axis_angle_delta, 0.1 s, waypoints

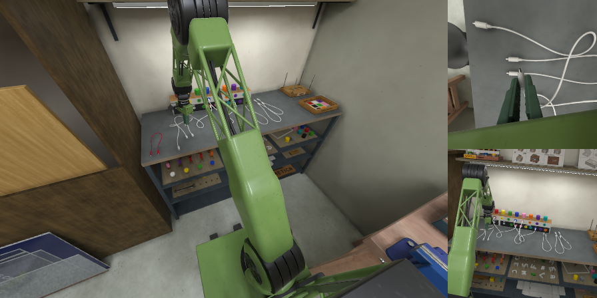R 840 140 84, -7 7 -100, 89 45 -4, 10. Base. Camera 17 169 648, 67 -23 -71, -32 -95 0

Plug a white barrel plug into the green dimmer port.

position: 4.8 -4.9 1.1; rotation: -0.01 -0.22 -0.98 33.5; gripper: 0.1
base: 0.0 0.0 0.0
